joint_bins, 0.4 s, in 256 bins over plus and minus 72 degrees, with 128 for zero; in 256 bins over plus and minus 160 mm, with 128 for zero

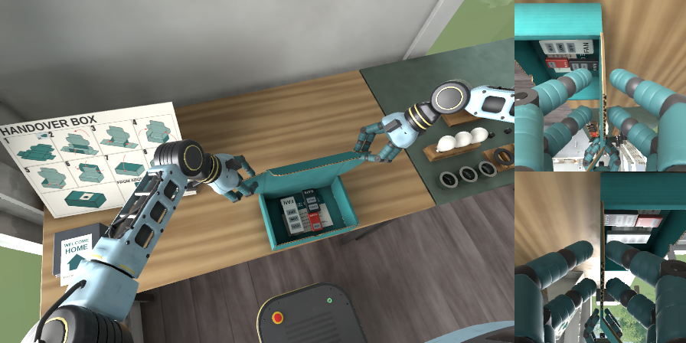R joints 66 52 -94 87 109 -49 -158, 486 -164 977, 2 54 -84, -100 2 -1, 8, tips 19 -13 129, 19 11 129, -19 13 129, -19 -11 129. L joints 46 47 -65 85 93 -62 -159, 491 153 976, 1 -55 -84, 100 -3 3, 13, tips 18 15 131, 19 -15 131, -19 -15 130, -19 14 130. Torso joints 876. Base. Camera 231 214 1607, 40 -14 -91, -28 -96 2

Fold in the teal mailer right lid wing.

127 127 128 128 127 130 129 34 128 125 130 128 135 130 128 133 130 128 121 131 128 126 128 126 127 128 128 33 128 128 128 128 128 128 128 128 128 128 128 128 128 128 128 128
